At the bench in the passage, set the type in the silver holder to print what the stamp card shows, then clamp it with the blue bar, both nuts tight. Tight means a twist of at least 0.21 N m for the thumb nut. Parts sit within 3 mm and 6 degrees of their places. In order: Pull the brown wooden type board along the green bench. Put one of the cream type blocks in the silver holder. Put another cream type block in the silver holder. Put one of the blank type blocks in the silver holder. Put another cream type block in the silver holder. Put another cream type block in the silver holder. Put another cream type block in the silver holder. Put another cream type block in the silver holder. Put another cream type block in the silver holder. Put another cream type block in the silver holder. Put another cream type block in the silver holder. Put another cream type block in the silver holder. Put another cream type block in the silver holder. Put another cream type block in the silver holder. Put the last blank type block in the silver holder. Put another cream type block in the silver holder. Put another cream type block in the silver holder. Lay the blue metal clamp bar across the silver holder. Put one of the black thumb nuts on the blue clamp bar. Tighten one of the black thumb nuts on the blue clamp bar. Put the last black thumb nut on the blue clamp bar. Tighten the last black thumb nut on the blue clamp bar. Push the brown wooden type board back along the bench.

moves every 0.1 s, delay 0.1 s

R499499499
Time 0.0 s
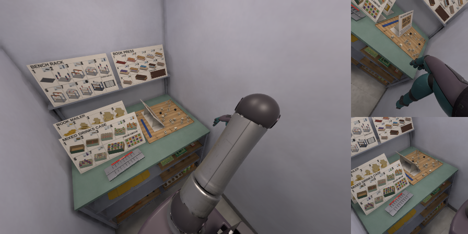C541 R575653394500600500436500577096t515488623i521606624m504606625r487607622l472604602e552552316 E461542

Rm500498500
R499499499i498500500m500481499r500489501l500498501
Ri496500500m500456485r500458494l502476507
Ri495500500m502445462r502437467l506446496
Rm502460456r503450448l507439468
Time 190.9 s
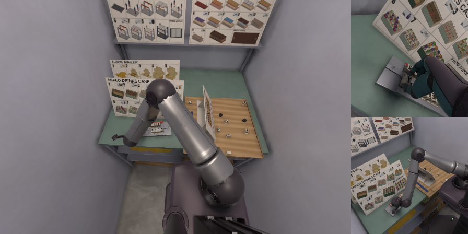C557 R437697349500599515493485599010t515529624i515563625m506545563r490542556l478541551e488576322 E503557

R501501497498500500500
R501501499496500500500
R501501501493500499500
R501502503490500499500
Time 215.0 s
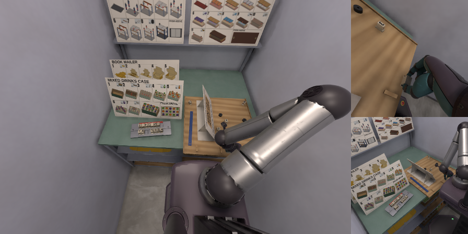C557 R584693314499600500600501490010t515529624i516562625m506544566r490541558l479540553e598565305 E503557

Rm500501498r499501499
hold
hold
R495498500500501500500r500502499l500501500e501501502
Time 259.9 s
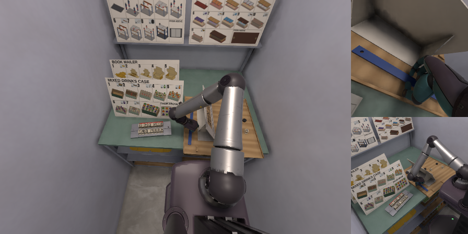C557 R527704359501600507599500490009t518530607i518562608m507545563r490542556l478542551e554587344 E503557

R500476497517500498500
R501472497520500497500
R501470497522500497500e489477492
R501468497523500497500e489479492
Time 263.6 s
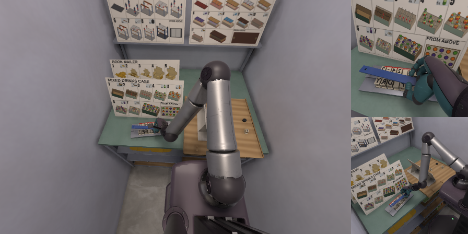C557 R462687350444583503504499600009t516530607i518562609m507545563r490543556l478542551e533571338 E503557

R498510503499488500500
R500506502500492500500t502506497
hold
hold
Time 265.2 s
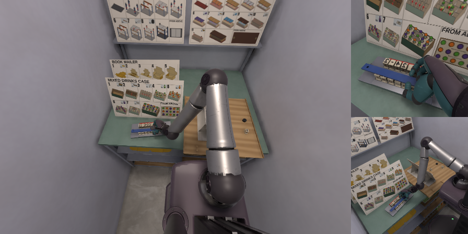C557 R459698352443582495491500600009t517530607i518562608m507545563r490543556l478542551e536582343 E503557

Rt500503498i501496498
Rt499500500i500499500
Rt500498500i500502500
Rt500495500i500505500
Rt500492500i499510499m500499503r500499502l500499502
Rt500495499i499507499m500499507r500498504l500498506
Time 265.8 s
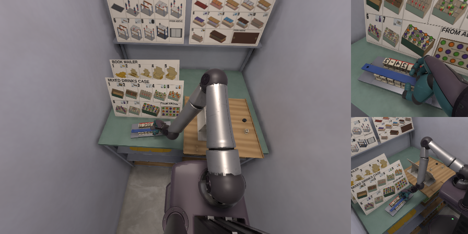C557 R459698352443582495491500600014t517526607i518565608m507545563r490543556l478541551e535582343 E503557

Rm500498507r500499503
Rm500500506r500499506l501497506
Rm500500505l501499504
Rr500499505
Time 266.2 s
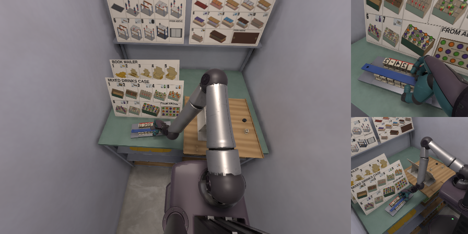C557 R459698352443582495491500600020t517523606i517571608m507543571r490541562l479538558e536582343 E503557

Rr500500502
R500498498500499499500r500500502l500501501
R503494497500499496500l500501501
R508489498501499491500
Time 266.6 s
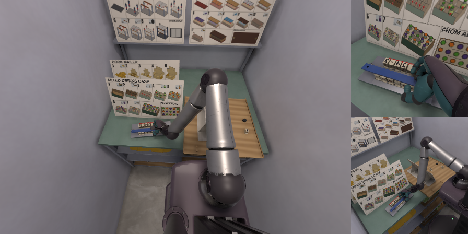C557 R459698351444583494490500600020t517523606i517571608m507543574r490540566l479539560e535582343 E503557

R517487500501500486500
R527487501502500481500
R535490502502500478500
R542492503502500476500
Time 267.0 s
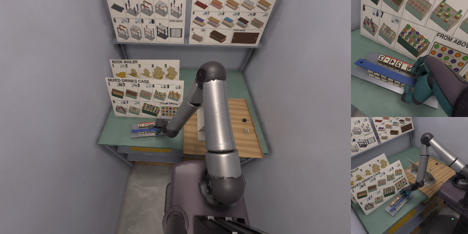C557 R466694352459591496490500599020t517523606i517571608m507543574r490540566l479539560e529571337 E503557

R544495503502500476500
R543497503502500477500
R536499502502500480500e476485481
R527501502502500483500
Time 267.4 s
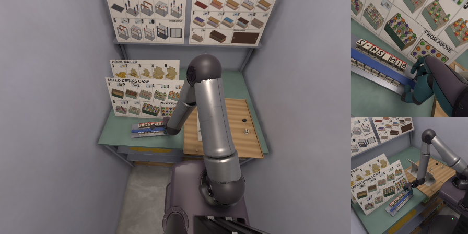C557 R482693353486599498490500599020t517523606i517571608m507543574r490540566l479539560e520559328 E503557

R518501501501500488500
hold
hold
hold
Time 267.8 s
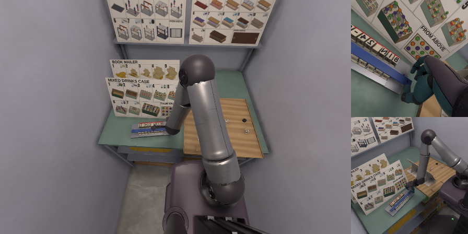C557 R488694354499600499490501599020t517523606i517571608m507543574r490540566l479539560e514557324 E503557

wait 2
R494505498501501499500
R488510497
R484514496
R486514497
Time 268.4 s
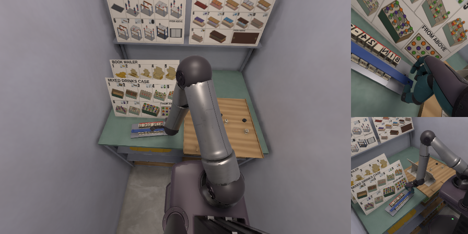C557 R486695354500600500491500600020t517523606i517571608m507543574r490540566l479539560e511558324 E503557

R491512498
R495510498
R498506499
hold
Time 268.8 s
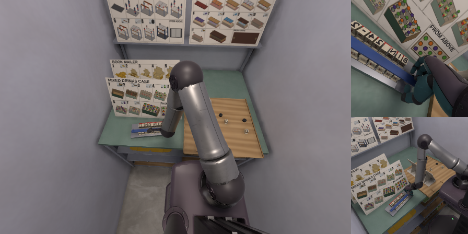C557 R482700353500600500491500600020t517523606i517571608m507543574r490540566l479539560e507563326 E503557

hold
Rt500505500i500495500
hold
Ri500495500
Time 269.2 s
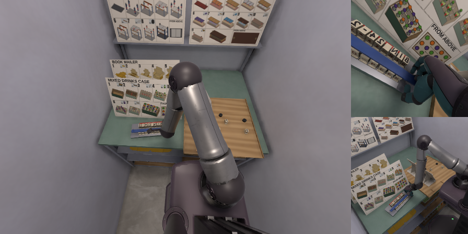C557 R482701353500600500491500600019t517523606i517570608m507543574r490540566l479539560e507564326 E503557

Rt500502500i500495500
Ri500495500
Rt501502500i501495500
Rt500502500i500500499
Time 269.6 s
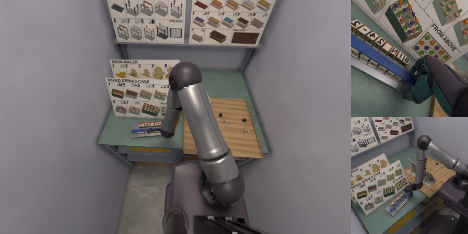C557 R482701353500600500491500600011t517528606i518563608m507543574r490540566l479539560e507564326 E503557

Rt500502499i500497499r500500499l500500499
Rt500505497i501494497m500500497r500500497l500500497
Rt501508496i502491495
Ri502492496m500500497r500500497l501500497
Rt501508497i502490496m500500497r500500497l501501497
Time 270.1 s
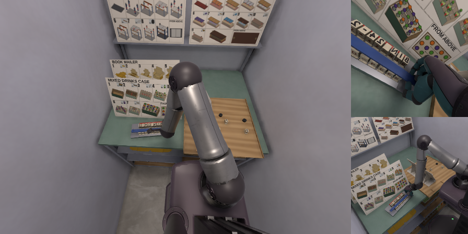C557 R482701353500600500491500600008t518530606i518562607m507543571r490540563l479539557e507564326 E503557

Rm500500497r500500497
Rm500500497r500500497l500500498
R501500499500500501500m500500497r500500497l500500498
R502500499499500507500
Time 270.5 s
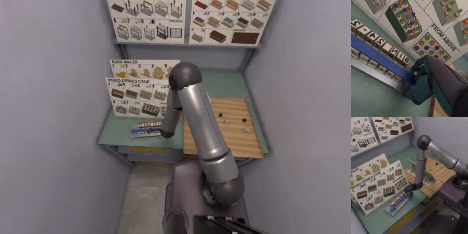C557 R482701353500600500491500600007t518531606i519562608m507543567r490540560l479540554e507564326 E503557

R503499499499500513500m500500497r500501498l500501498
R504499499498500519500
R504498499498500522500
R503497499498500522500m500501498r499501499l500501499
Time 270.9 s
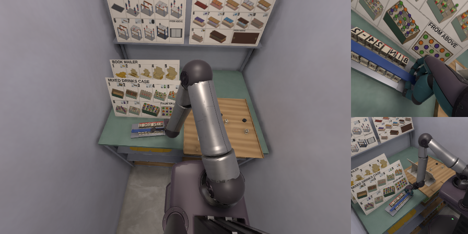C557 R482701353485599499491500600007t518531606i519562608m507544564r491541558l479541552e516565331 E503557

R502495499499500521500
R501494499499500518500
R501493499499500515500m500501500r500501499l500500499
R500493502500500510500
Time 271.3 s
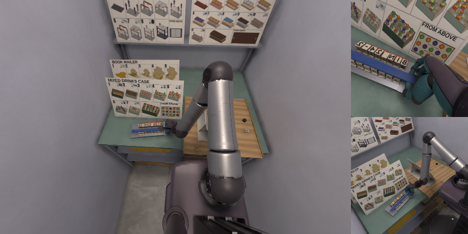C557 R482699353462593497491500600008t518531606i518562608m507545563r490542557l478542551e535571338 E503557

R498493504
R495494508501499502500
R493496512
R493498513501499501500
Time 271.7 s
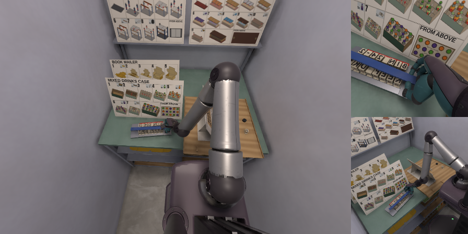C557 R480697355457590497490499600008t518531606i518562608m507545563r490543556l478542551e542572339 E503557

R493499511501499501500
R496499507
hold
hold
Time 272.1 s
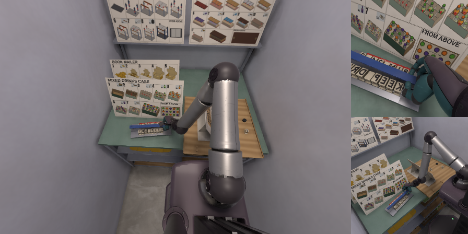C557 R478697359456590497489498599008t518531606i518562608m507545563r490543556l478542551e541572339 E503557

hold
R501501499501499501500
R500504498501499502500
R500507498501499503500
R501508499
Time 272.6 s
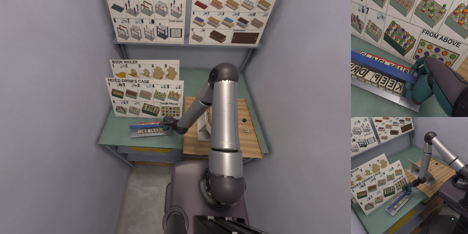C557 R478698359456590497488497599008t518531606i518562608m507545563r490543556l478542551e541574340 E503557

R501507499
R501504499500500500500
R501502498500500499500
R501500499500500498500
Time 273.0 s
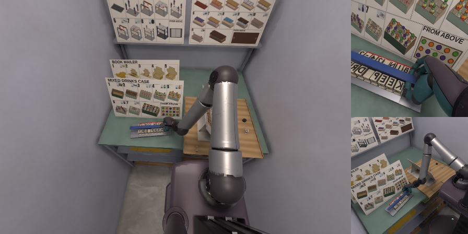C557 R477701359454589497488497599008t518531606i518562608m507545563r490543556l478542551e543577341 E503557

R501500499500500497500
R500499499501500497500
R500499499501499496500
R500498499501499496500
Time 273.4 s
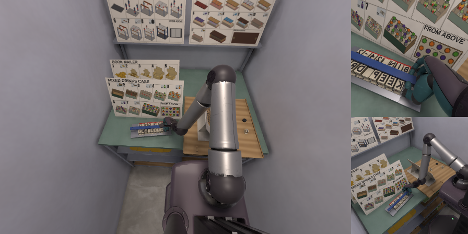C557 R478701359457590497488497599008t518531606i518562608m507545563r490543556l478542551e540576341 E503557

R501498499500500497500t499507497i501489494
R501499499500501498500
hold
R501499499500501499500
